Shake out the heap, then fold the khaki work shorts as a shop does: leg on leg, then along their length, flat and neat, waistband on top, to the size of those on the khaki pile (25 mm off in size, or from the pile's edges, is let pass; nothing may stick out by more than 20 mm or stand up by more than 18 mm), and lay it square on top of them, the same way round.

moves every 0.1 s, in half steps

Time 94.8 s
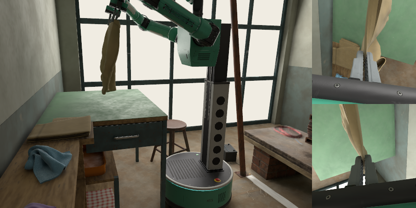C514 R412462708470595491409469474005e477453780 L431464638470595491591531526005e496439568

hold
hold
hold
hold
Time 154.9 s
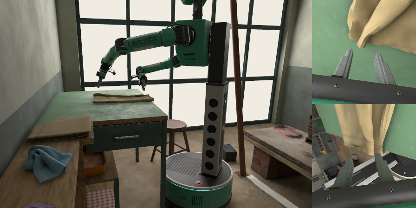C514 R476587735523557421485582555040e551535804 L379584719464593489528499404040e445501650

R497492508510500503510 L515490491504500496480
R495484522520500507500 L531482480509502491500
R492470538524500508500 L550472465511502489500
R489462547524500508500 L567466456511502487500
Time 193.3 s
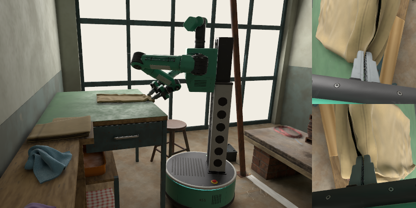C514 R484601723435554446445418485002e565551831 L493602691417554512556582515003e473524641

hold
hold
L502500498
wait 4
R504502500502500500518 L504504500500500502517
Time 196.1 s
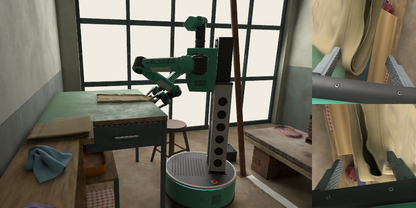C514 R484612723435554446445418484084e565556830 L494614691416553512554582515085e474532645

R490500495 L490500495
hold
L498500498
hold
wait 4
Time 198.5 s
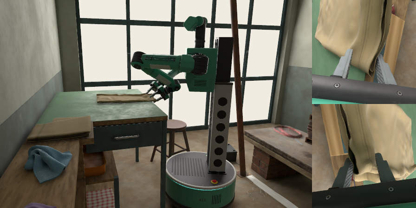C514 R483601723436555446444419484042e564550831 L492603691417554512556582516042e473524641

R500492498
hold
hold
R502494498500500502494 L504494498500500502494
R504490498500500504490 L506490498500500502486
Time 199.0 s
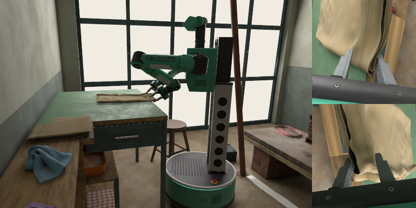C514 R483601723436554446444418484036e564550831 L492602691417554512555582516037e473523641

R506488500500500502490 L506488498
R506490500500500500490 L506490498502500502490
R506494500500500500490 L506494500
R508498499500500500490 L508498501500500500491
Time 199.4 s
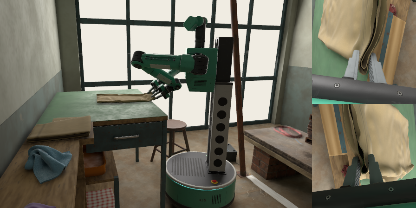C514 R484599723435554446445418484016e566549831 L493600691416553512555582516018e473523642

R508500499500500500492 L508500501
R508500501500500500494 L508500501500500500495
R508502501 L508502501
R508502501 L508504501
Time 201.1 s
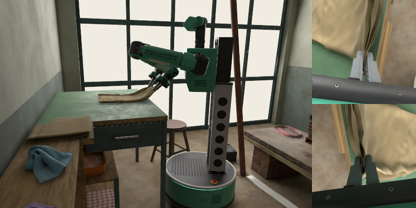C514 R486582724453573451425438479008e559539832 L496584691434574517575562521006e471507625

R504444500505500480500 L506444498505500482500
R506448500505500484500 L508448501505500486500
R508450501503502488500 L508450501505500486500e507472460
R510450501503502488500 L510450501503500486500
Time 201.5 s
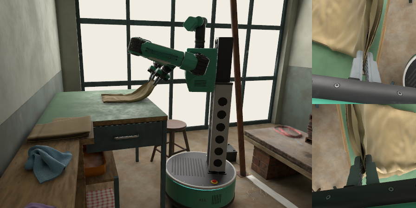C514 R488572724461580454418447477008e554535831 L497573692443580519582552524006e472501615

R512450501505500488500 L512448501503502488500
R512450501505500486500 L512450501505500488500
R512450501503500486500 L512452501505500488500
R512452501503500488500e484474497 L514454501503500486500
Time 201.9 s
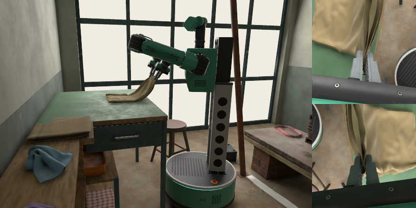C514 R490561725469584456414456476007e550531830 L499563693451584522586544524006e473496608

R512454501505500488500 L514454501503500486500
R512454503505500488500 L514454501505500488500
R512454501503500488500 L514456501505500490500
R514454501503500492500 L514456501503500492500
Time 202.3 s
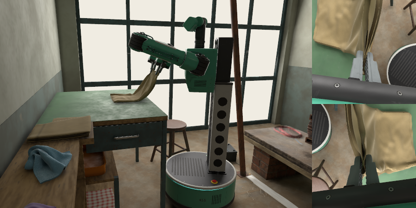C514 R493552725477588458410464475007e547526829 L502553693458587524590536525006e474494604

R514454503503500492500 L514454503501500492500
R516452503503500492500 L516452503503500492500e509478493
R514454501503500492500 L516454501503500492500
R514456499502500494500 L516456499503500492500
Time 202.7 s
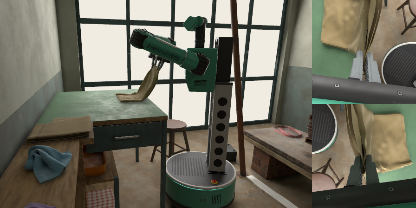C514 R496542726481590460408469474007e545522828 L505544694463589525592531526006e476489602

R514460501502500494500 L514462501503500492500
R512466503503500492500 L514466501502500494500
R510474501503500492500 L512476501502500494500
R508484499502500494500 L508484501502500494500
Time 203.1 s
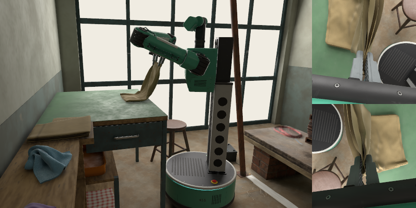C514 R498536727486591461407474473007e543519827 L507538695467591527593526526006e477487601

R506492498 L504492498500500494500
R502496498500500498500
hold
hold
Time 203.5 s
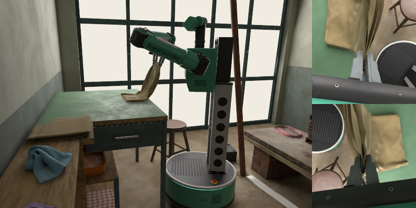C514 R498536727488591461407476473007e542519827 L507537695469591526593524526006e477488601

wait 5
R504492498 L504494498
R506486498 L506490498502500498500
R508478501502502498500 L506486498
R510472501 L506484498
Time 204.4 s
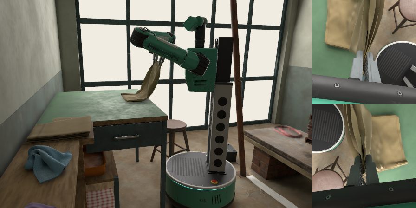C514 R499534727488591462406476474007e542518826 L508536695470591527594523526006e477488601

R512468501500500496500 L508482499500500498500
R512470501 L508482499
R508476501 L506486498502500498500
R506482498502500498500 L506490498502500498500
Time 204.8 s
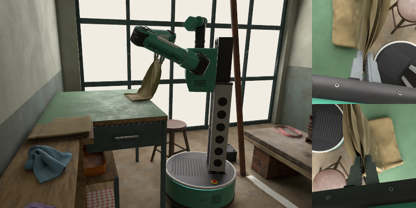C514 R500528728489592461406478474007e541516826 L509532695471591528594522527006e478486601

L504494498500500498500
hold
hold
hold
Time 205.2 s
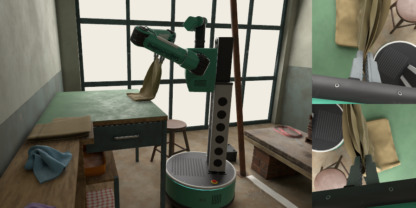C514 R501527728490592462406479474007e541515826 L509532696471592528594521527006e478486601

hold
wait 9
R498488496498500502500 L498490496500500502500
R492480495498502504500 L492482493500502504500
R486468493500502506500 L486468493498502504500
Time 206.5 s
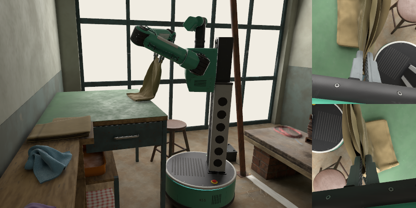C514 R500526728489592461406478474007e540515825 L508530695470591528594523526006e478485600

R478458493500502506500e485478489 L480456493498502506500
R472448492498502506500 L475446490
R469440490498502506500 L469440490500502506500
R465438490500502506500 L465436488498502506500
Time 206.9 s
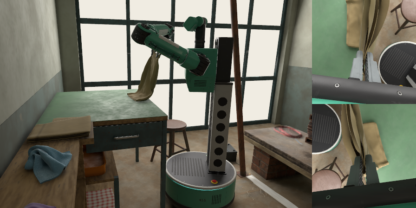C514 R494515726485591460407474476007e536510822 L502520694467591527593526524006e480482597

R463438490500502506500 L465436488498502506500
R463442490498502506500 L463440490500500506500
R465446490498502506500 L465444490500502506500
R465450490499504508500 L463448490500502506500
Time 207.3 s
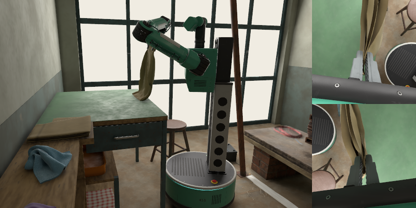C514 R486504725481589459407470477007e529505817 L494507692464590526593530523006e482479593

R463452490499504508500e479474479 L461452489500502506500
R460454491500504506500e479472477 L459452489498504506500
R458454493500504504500 L456452491
R456456491500504506500 L452454491500504504500
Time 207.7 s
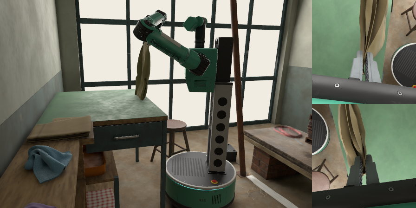C514 R477494723477588460408466480007e525499813 L485497690462589526592533520006e484478591

R454460491500504506500 L451460491500504506500
R454470491500504506500 L449470489500504506500
R454480491500504506500 L449480489500502506500
R451490491500504506500 L447490490500502506500
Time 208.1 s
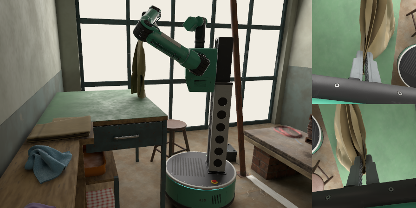C514 R468488722473587460409463482008e520496807 L475491689460588527591536518006e483479590

R447494490500502506500e479496481 L443494490500502506500e497510490
R441498490498502506500e479498481 L437498490500502506500
R437496490499502508500 L435498488499502508500
R435498490499502508500 L433498488500502506500
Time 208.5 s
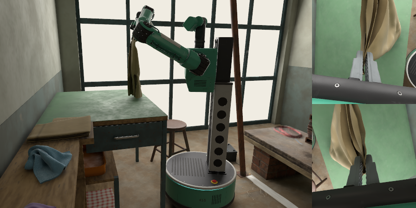C514 R454488720469586459410459484008e515496803 L460491687456586527590541516006e483481588

R437498490499502508500 L433496488500502506500
R443498490499502508500 L441496490500502506500
R452496493500504506500 L450498493499502508500
R466496494500504506500 L466498494499502508500
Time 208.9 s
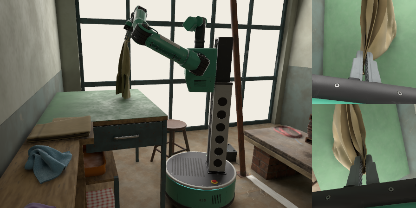C514 R441488718464584459412456486008e510496798 L446491685453584527589544515006e481484587

R478498497500502506500 L480498495500502506500
R496504498e498504500 L496504498
R510512499500500500500e504504506 L508512499500500498500
R520522501500500496500e507510513 L520524501500500496500
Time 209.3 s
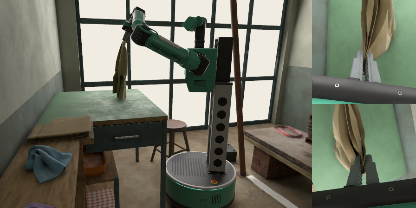C514 R439489718463583459412454486008e510497798 L444492685452583527588546514006e481485586

R528532502500500496500 L528534502500500496500
R532540502500500496500 L532542502500500496500
R536542502500500496500 L536542502500500494500
R538542503500500494500 L538542503
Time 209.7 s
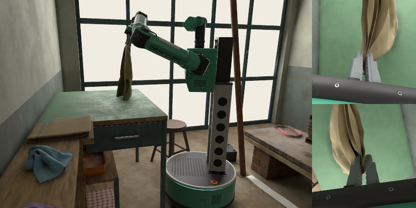C514 R444498719465585460411457486008e512501803 L450501686455585527589543514006e480488585

R540540503500500494500 L538540503500500496500
R540536503502500494500 L538536503500500494500
R540532505502500494500 L540532503503500492500
R544530505501500492500 L544530503502500494500
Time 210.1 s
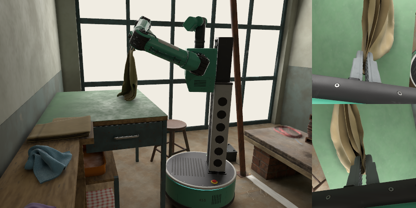C514 R452506720468586461409461486008e516505807 L457509687458586528591539515006e479492584

R548530505501500492500e521512521 L548530503500502494500
R552528505500500494500e523510522 L552528505501502492500
R554526506500500494500e523512522 L554528506501500492500
R554526506501500492500e521514519 L554528506500500494500
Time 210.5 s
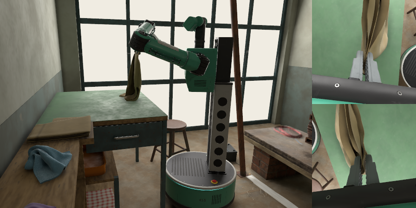C514 R462513721473588461407465486008e521508813 L467516688463588529593534515006e478493584

R554526506503500492500e523510520 L552528505500500494500
R552526505502500494500 L552526505501500492500
R552524505500498494500 L552526505501500492500
R552526505501498492500 L552526505502500494500
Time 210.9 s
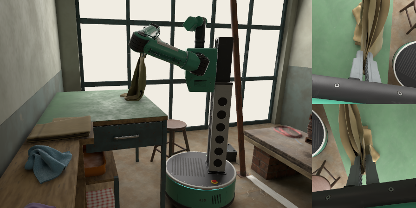C514 R473519723477589462406469486007e526510817 L478522690467590529594530515006e477494586

R554526506501500492500 L554526506502500494500
R558524506500500494500 L556526506500500494500e497498512
R558524506502500494500 L558526506500502494500
R556524506502500494500 L556524506500502494500
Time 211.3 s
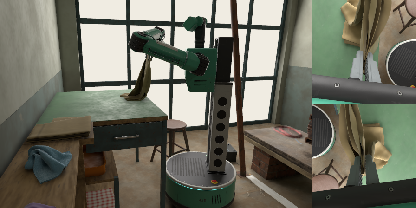C514 R484525725481591462405474486007e532513821 L489528692470591530595526515006e476494589

R550520505500500494500 L548522505501500492500
R538514504500500494500 L536516502501500492500
R526508502500500494500 L526508502502500494500
R512504499 L514502499
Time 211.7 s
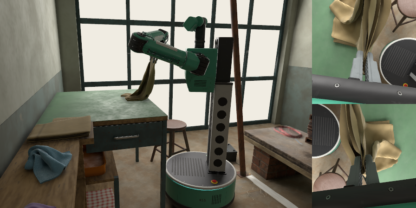C514 R492528726485591463403478486007e537515824 L497532693475592531597521515006e475495592

hold
R502498498
hold
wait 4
R498492496498498500500 L498492496496500502500
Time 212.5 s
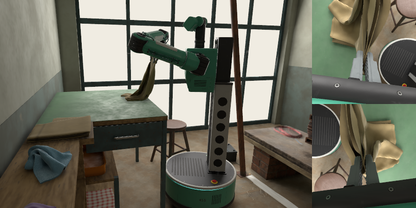C514 R493529726485592463403479486007e537515824 L498532693475592531597521515006e475495592

R492486495496498502500 L492484495494500504500
R486480495494500504500 L486474495492498503500
R478474495492500505500e498494498 L480466495492498503500
R472468494492498505500 L472456494492500505500
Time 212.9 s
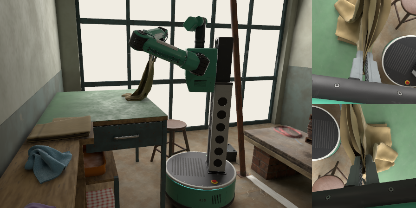C514 R489525726484590458404476486007e536515824 L494527692473593526596524515006e476491593

R468464494492498505500 L468448494492500505500
R464460494494498506500 L464446496492498505500
R462458496494500506500 L460444497492498505500
R462460497492500505500 L460446497492500503500
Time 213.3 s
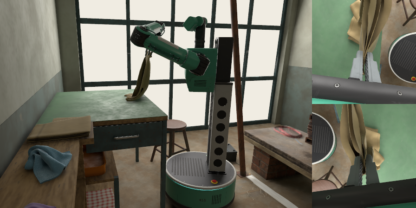C514 R482517725481586453405472486007e533513822 L486516692469593520595528514006e479486595

R462462497492500505500 L460446497492500503500
R458460499492502503500 L456448501494502506500
R454458503494504504500 L450448505494504506500e517464511
R447456509494506506500 L441444510492504505500e525454514
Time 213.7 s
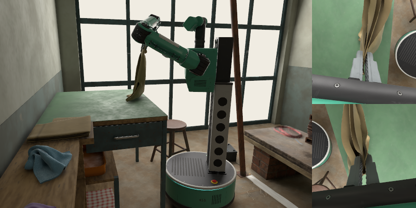C514 R472509725479583448406469489008e529512819 L476506693467593515594532511006e481480597

R441452514494506506500e483486485 L433438516494504506500e518462527
R435450520492506505500e479484483 L426436521494506506500e509476541
R430448521492506505500e475486480 L418436525494506506500e509476549
R430452521492506505500e471488478 L418438527492506505500e523462554
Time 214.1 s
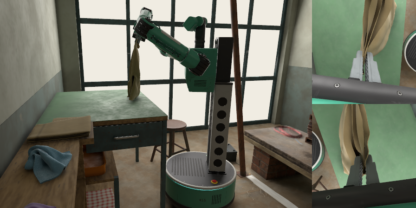C514 R458499730474579445406465494008e525509816 L460493697465593511594535505006e485473604

R432450522494506506500e472486476 L418438525492506505500e524464560
R436452522494506506500e472484474 L424440525494506506500e518476567
R440456522494506506500e476484476 L428446523494504506500
R447462519494506504500 L437456520494504506500
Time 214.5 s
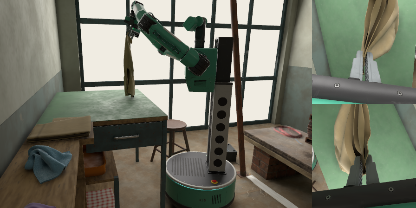C514 R444490735470575441407462499008e520506811 L443481703463593507593537500006e489467618

R457468515492506503500 L449462517494506506500
R469474508492506505500 L463470512493506508500
R482482505494506506500 L478480507494504506500
R494490500496504504500 L492490501496504504500
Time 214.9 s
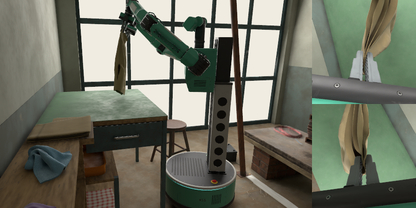C514 R437485738466571439408460505008e517505809 L434475706460592503592540495006e492466629

L500496498498502502500
hold
hold
hold
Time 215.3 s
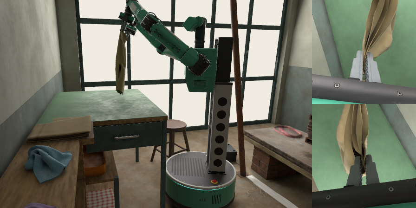C514 R436484738465570438409460506008e517505809 L434475706460592503591540493006e492466630

hold
L504496496
hold
L504496496
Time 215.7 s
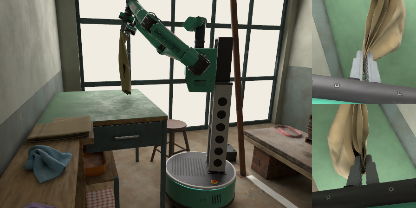C514 R436485738465570438409460506008e517505809 L434475706460592503591540493006e492466630

L504496496
hold
R504496498
hold
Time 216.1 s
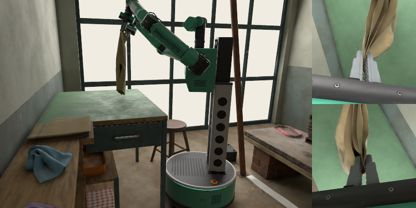C514 R436485738465570438409460506008e517505809 L434474706460592503591540493006e492466629

hold
hold
hold
hold
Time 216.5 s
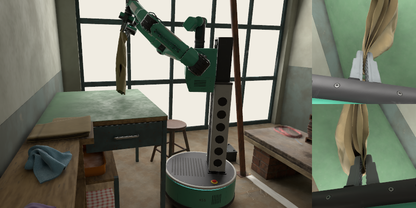C514 R436484738465570438409460506008e518505809 L434474706460592503591540493006e492466629

hold
hold
hold
hold
